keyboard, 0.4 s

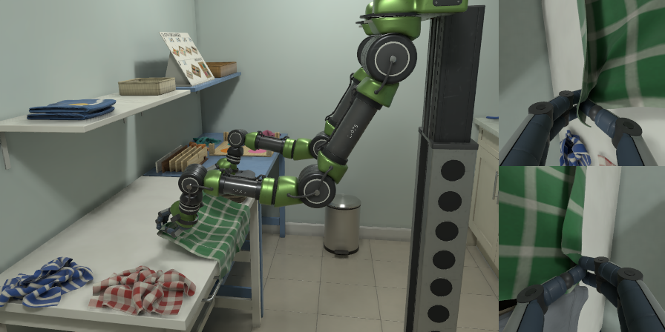R -198 554 1672, -82 55 -19, -53 -84 -12, 0, tips 0 -4 141, 12 5 144, -12 6 145. L -286 555 1265, -66 55 51, 44 84 -33, 0, tips 0 4 145, 12 -2 147, -12 -5 147. Base. Camera 1451, -1 28 96, 100 3 0

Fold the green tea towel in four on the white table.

R> a5 f4 w1 L> a6 f3 w2 k1 l1
